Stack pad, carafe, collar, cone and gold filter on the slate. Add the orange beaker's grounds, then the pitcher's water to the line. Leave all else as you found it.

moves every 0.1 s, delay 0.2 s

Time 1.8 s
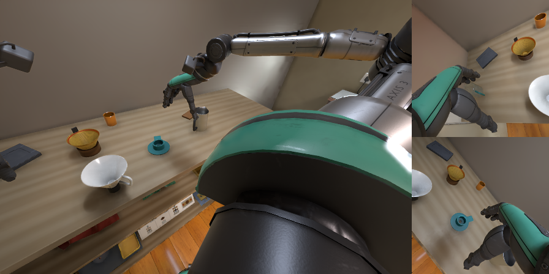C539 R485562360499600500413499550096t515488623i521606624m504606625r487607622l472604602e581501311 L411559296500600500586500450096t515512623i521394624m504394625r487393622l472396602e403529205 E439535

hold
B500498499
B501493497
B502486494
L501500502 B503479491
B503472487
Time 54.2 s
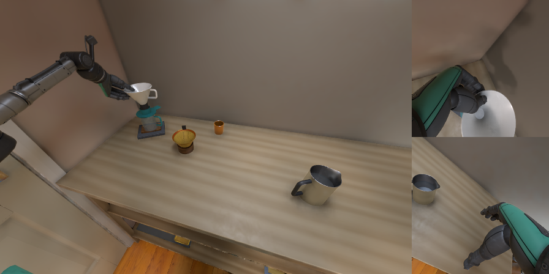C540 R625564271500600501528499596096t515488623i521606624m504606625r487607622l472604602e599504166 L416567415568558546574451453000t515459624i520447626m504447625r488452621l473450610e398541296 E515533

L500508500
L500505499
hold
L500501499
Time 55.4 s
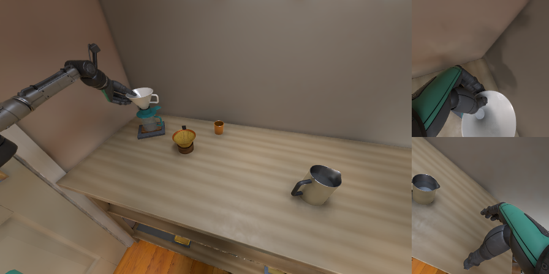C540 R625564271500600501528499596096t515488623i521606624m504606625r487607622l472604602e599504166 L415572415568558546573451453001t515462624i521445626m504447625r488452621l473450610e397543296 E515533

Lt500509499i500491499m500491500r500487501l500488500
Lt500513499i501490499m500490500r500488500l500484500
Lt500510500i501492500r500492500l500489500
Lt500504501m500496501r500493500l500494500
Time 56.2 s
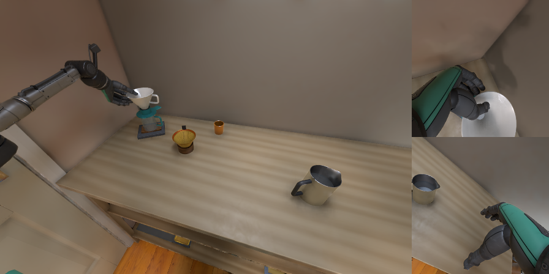C540 R625564271500600501528499596096t515488623i521606624m504606625r487607622l472604602e599504166 L416572415568558546573451453025t515473625i521434625m504434626r488434621l473432610e397543296 E515533

hold
L497497498
L493493495
L487487491
L482482488
L482477487
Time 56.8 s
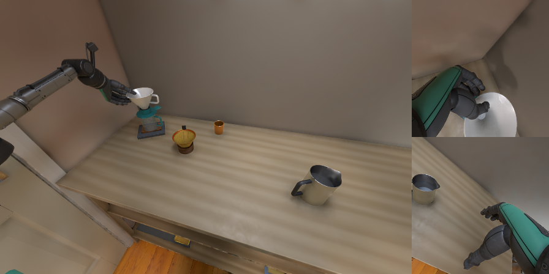C540 R625564271500600501528499596096t515488623i521606624m504606625r487607622l472604602e599504166 L414570413568558546573451453024t515473625i521434625m504434626r488433621l473432610e396542295 E515533

L484474489
L491476493
L495482497
L499490499
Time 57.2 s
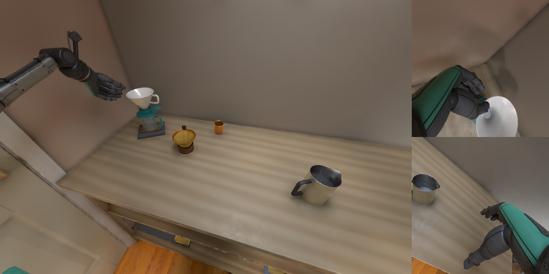C540 R625564271500600501528499596096t515488623i521606624m504606625r487607622l472604602e600504166 L407561409568558546573451453024t515473625i521434625m504434626r488433621l473432610e393540292 E515533

hold
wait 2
Lt500501500i500498500m500500499
Lt500509501i499488502m500508494r500505498l500501499
Lt500523502i497476502m501521476r501518485l503513494
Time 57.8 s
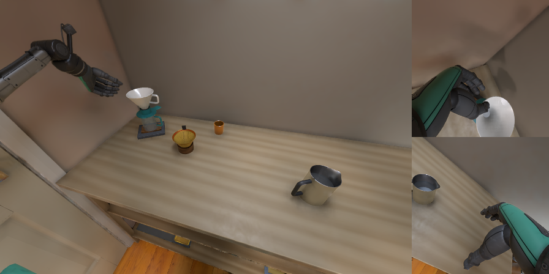C540 R625564271500600501528499596096t515488623i521606624m504606625r487607622l472604602e599504166 L406558408568558546573451453024t515473625i521434625m504434626r488433621l473432610e392539291 E515533

Lt500531500i495468499m502521461r502528464l506525480
Lt500529497i495475496m502512461r502519455l506526463
Li497486496m501502475r501507466l502515460
Lr500499485l501503474
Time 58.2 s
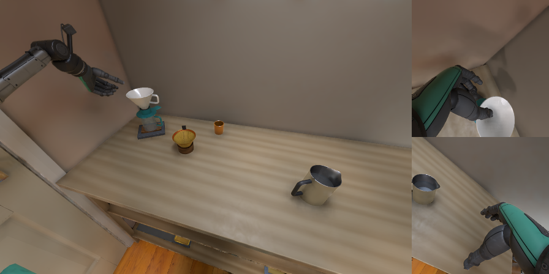C540 R625564271500600501528499596096t515488623i521606624m504606625r487607622l472604602e599504166 L406558408568558546573451453048t515494627i518408628m505455600r489454603l477447601e392539291 E515533

Lt500503499r500500495l500499489
Lm500500499r500500498l500499497
Lr500500498l500500498
Lr500500498
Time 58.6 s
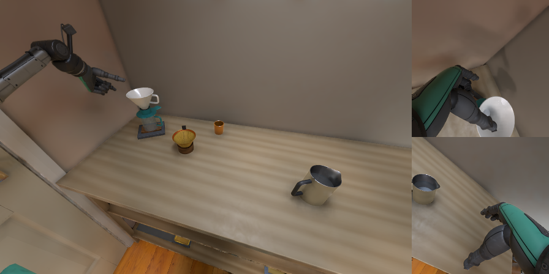C540 R625564271500600501528499596096t515488623i521606624m504606625r487607622l472604602e599504166 L406558408568558546573451453070t515512623i515398625m506457575r490461570l479461562e392539291 E515533

hold
Lr500499499
Lr500499499
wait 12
L503497499500501501500t500492502i500503501
L507494498501503502500t500486502i500509501
L514490496501506504500t500485501i500512501
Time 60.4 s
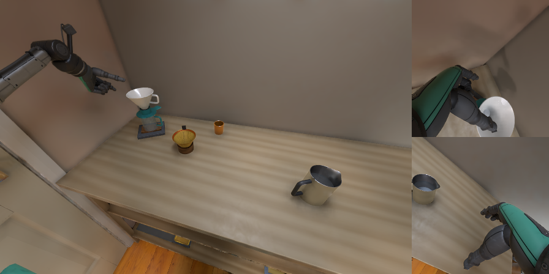C540 R625564271500600501528499596096t515488623i521606624m504606625r487607622l472604602e599504166 L406558408568558546573451453070t515512623i515397625m506457575r490460567l478461560e392539291 E515533

L519487494502509506500t500489500i500511500
L526484492502512507500t500491499i500509499
L531484491502514509500t500489500i500510500
L535487490502515510500t500488500i500511500
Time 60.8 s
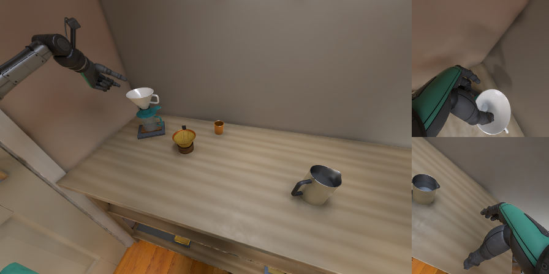C540 R625564271500600501528499596096t515488623i521606624m504606625r487607622l472604602e599504166 L412554406568561540572457445046t515495625i515411626m506457575r490460567l478461560e392538291 E515533

L536492489503516510500t500489500i500512500
L536496489503516510500t500491500i500512500e500497500
L536499489503517510500t500492500i500506500e500497499
L537501489503517510500t500498500i500505500
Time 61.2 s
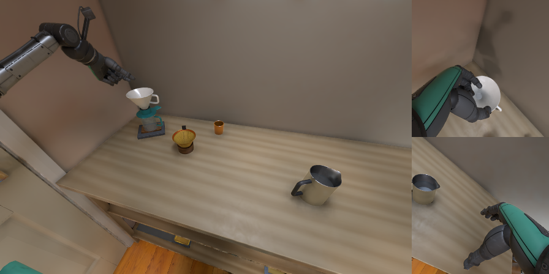C540 R625564271500600501528499596096t515488623i521606624m504606625r487607622l472604602e599504166 L426550401566569529564468430026t515481624i515425626m506457575r490460567l478461560e392537291 E515533

L537504489502516510500t500497500
L537505489502516510500t500496499i500507499m500500499r500500499
L537506489503516510500t500498500i499501500
L537509488503516510500
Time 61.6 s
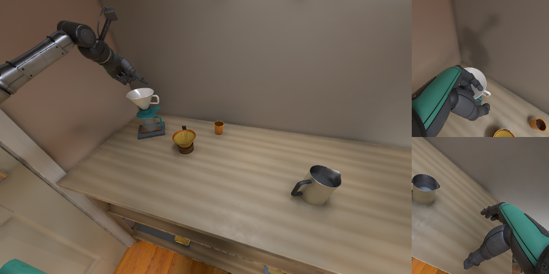C540 R625564271500600501528499596096t515488623i521606624m504606625r487607622l472604602e600504166 L441551396561578517550480416017t515476625i516432626m506457575r490460567l478461560e393537292 E515533

L536512488503516510500i500498500m500500501
L534518489502515509500
L531525491502514508500
L527534492502512507500e503505503
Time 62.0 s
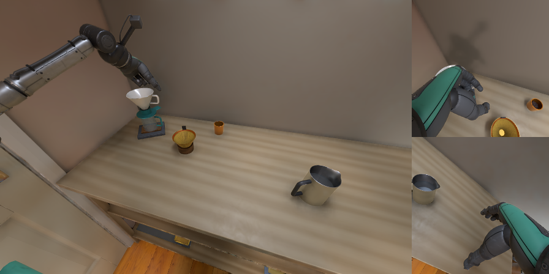C540 R625564271500600501528499596096t515488623i521606624m504606625r487607622l472604602e600504166 L455555391552585508532490406015t515475625i515432625m506457574r490460566l478461560e395538294 E515533

L522540493502510506500
L516546494501507505500
L512548496501505503500
L508543497501504502500
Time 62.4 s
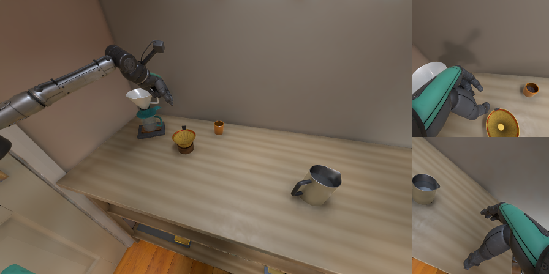C540 R625564271500600501528499596096t515488623i521606624m504606625r487607622l472604602e599504166 L465570388544590503517495402016t515475625i515432625m506457575r490460566l478461560e397540296 E515533

L506535498
L504525498500501501500
L502516499500501500500
L501507499
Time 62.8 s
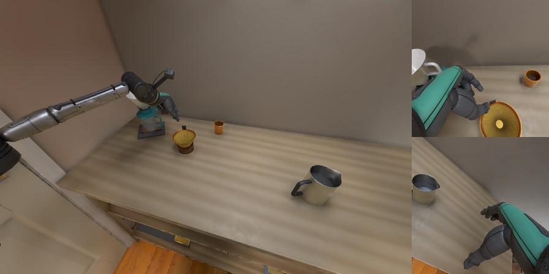C540 R625564271500600501528499596096t515488623i521606624m504606625r487607622l472604602e599504166 L469586387541591502513496401016t515475625i515432625m506457575r490460566l478461560e397545296 E515533

L500502500
hold
hold
hold
L499500499500498501500
